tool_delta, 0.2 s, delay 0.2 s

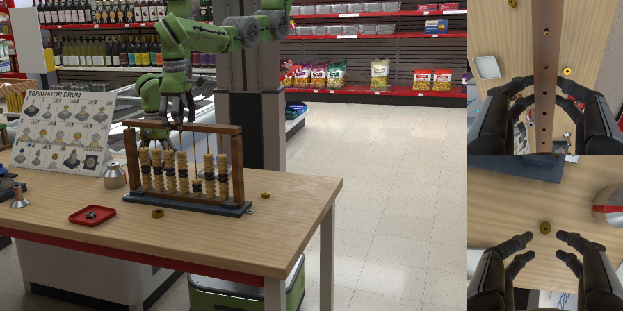R -272 518 1547, 0 100 -1, -97 0 23, 36, tips 18 -26 146, 18 26 147, -18 26 147, -18 -26 146. L -166 336 1341, 0 100 0, -41 0 -91, 27, tips 18 22 146, 18 -22 146, -18 -22 146, -18 22 146. Base. Camera 1372, -1 31 95, 100 5 0

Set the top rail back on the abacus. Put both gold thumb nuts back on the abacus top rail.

R500500500500500500501t500501500i500500500m500500500r500501500 L500499510500500500486t500494499i500509498m500508498r500491498 B500500500
